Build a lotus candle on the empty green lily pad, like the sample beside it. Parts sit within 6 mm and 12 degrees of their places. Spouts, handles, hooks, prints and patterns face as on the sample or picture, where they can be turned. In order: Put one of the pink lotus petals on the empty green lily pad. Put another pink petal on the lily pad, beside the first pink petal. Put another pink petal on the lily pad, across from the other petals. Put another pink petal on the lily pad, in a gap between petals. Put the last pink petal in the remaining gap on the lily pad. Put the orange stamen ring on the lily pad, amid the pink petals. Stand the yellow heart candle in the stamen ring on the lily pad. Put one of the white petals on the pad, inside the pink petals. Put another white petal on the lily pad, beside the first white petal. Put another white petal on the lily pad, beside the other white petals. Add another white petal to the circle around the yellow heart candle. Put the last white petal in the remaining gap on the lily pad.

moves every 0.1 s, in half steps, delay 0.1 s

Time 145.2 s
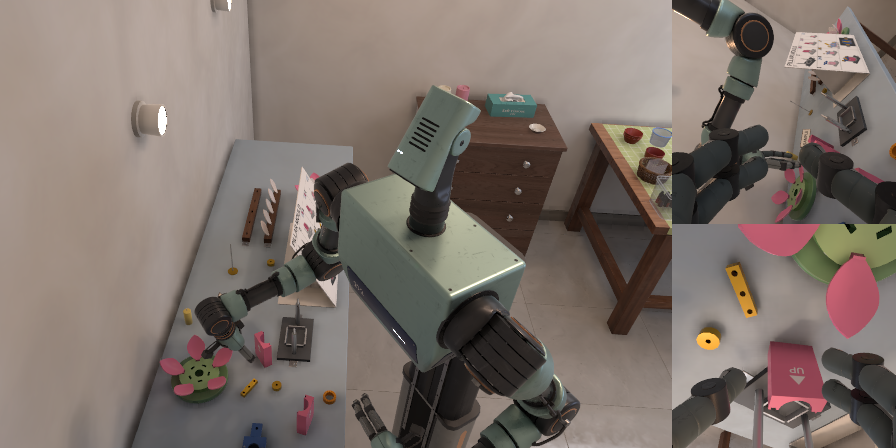C540 R457815486518594529425494565050t500466645i512533647m488533646e508749513 L534774421461508592546588512020t500519645i512482647m488482646e620739405

R610514464477468509500
R611524470475468510500
R616530473473468509500
R614530479474470507500
R615528485475470505500
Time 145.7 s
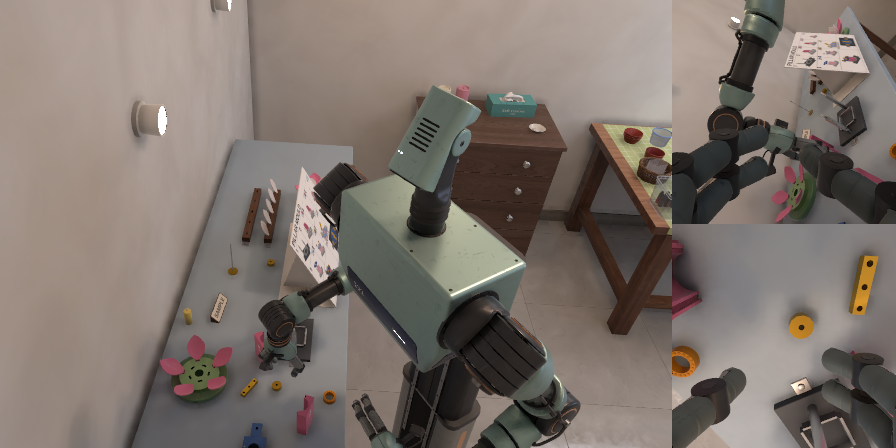C540 R486821477503599510409498541050t500466645i512533647m488533646e544743515 L534774421461508592546588512020t500519645i512482647m488482646e620739405

R611524491478470505500
R604520494478472505500
R590520497482476502500
R567520496487482501500
R539528495492490502500
